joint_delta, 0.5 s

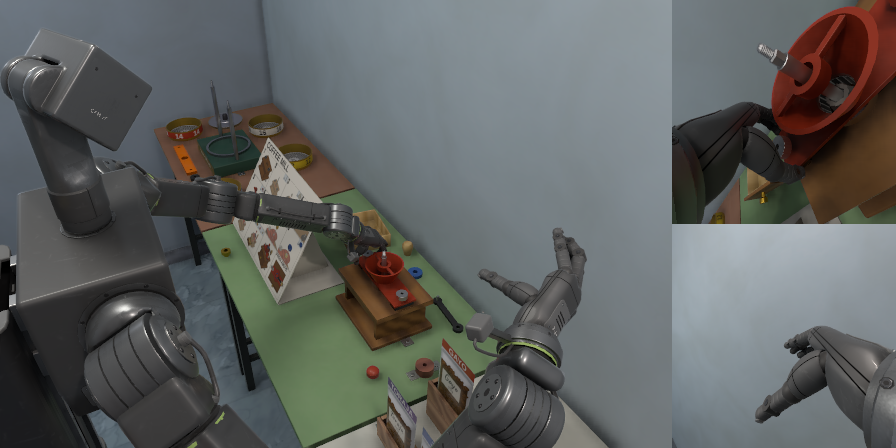R joints 25 38 19 109 98 -54 34, 523 -287 620, 26 96 -6, 89 -21 41, 81, tips 13 -10 103, 18 89 104, 3 90 105, -11 90 102, -24 88 86. L joints 47 37 -64 57 26 -43 33, 635 359 123, 0 30 -95, -100 -1 0, 55, tips 13 -8 105, 20 -75 105, 5 -76 105, -8 -34 54, -18 -33 49. Torso joints 865. Base. Camera 111 -697 1058, 31 76 -57, 91 -41 -5

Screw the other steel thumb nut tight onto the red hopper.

R500500499500499500500500 L500502501495505506494484t503463490i499519498m499520496r500500495l500500495 B500500500
